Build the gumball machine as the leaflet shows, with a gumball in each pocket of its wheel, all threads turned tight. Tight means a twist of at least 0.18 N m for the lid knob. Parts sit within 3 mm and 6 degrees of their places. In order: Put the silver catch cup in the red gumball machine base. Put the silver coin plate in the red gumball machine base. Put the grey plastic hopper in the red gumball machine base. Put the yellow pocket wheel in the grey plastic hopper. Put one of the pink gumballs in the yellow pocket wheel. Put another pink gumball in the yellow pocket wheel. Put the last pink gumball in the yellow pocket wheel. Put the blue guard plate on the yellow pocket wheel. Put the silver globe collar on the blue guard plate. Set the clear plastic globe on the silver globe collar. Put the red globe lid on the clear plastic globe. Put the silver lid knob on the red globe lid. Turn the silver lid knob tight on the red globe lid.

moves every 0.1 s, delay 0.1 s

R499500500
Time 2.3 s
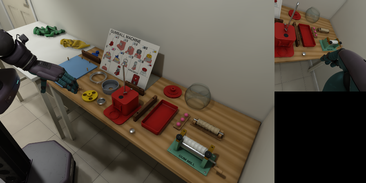C542 R427617384500600500598500517096t515488623i521606624m504606625r487607622l472604602e328531412

hold
Ri501500500r500489501l500498501
Ri502500500m501500500r500458494l502476507
Rm502500500r502436467l506446496
Rm502500500r503448447l507438468
Ri501500500r502475456l504462454
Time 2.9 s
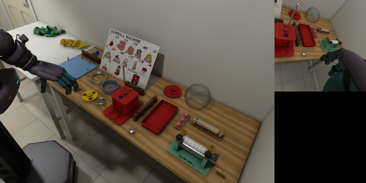C542 R427618384500600500598500517096t515488623i523605624m505606625r488564614l474578609e328531412

Rl502488462
Rl500500484
Rt500501500i500499500m500499500r500501495l501500494
R502501506500499500500t500512501i500485501m500488500
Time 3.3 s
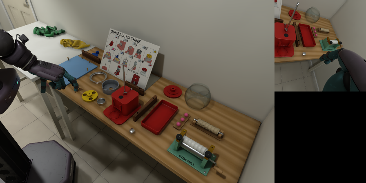C542 R427617384500600500598500517096t515488623i524605624m506606625r490539571l479539562e328531412

R507504515500497499500i500485501
R513509528500493498500t500514501i500487500m500488500
R519512538501489498500t500512500i500489500m500488500
R522515546501485498500t500513500i500488500m500488500
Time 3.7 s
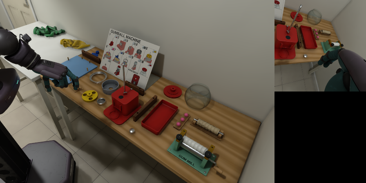C542 R430619390501600500597499522074t515502624i524589625m506593625r490540566l479539559e330531412

R524516550501484497500t500513500i500488500m500488500
R525517552501483496500t500512500i500488500m500488500
R525516553502483496500t500510500i500488500m500488500
R524515550502483497500t500509500i500488500m500488500
